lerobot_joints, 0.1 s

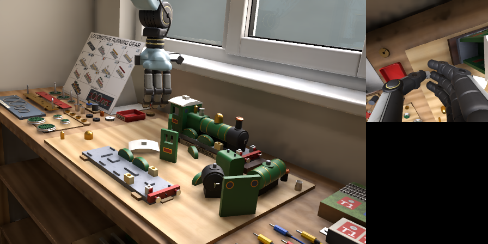R joints -21 47 6 88 -8 46 129, 740 308 96, 0 -4 -100, -14 -99 4, 7, tips 0 -14 174, 30 10 176, 0 17 179, -30 10 176. Torso joints 477. Camera 260 -745 397, 47 83 -30, 88 -47 7
{"j1.pos": -21.3, "j2.pos": 47.0, "j3.pos": 5.6, "j4.pos": 88.0, "j5.pos": -8.1, "j6.pos": 46.4, "j7.pos": 128.7, "grip.pos": 5, "thumb_x.pos": 0.0, "thumb_y.pos": -13.8, "thumb_z.pos": 174.4, "index_x.pos": 30.3, "index_y.pos": 9.9, "index_z.pos": 176.2, "middle_x.pos": 0.0, "middle_y.pos": 16.8, "middle_z.pos": 178.7, "ring_x.pos": -30.3, "ring_y.pos": 9.8, "ring_z.pos": 176.2, "t1.pos": 477.3}

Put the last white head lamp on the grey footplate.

{"j1.pos": -14.1, "j2.pos": 40.1, "j3.pos": 10.4, "j4.pos": 95.5, "j5.pos": -12.6, "j6.pos": 46.3, "j7.pos": 114.0, "grip.pos": 0, "thumb_x.pos": 0.0, "thumb_y.pos": -10.2, "thumb_z.pos": 173.3, "index_x.pos": 30.3, "index_y.pos": 10.6, "index_z.pos": 175.9, "middle_x.pos": 0.0, "middle_y.pos": 7.2, "middle_z.pos": 175.3, "ring_x.pos": -30.3, "ring_y.pos": 10.9, "ring_z.pos": 176.2, "t1.pos": 478.3}
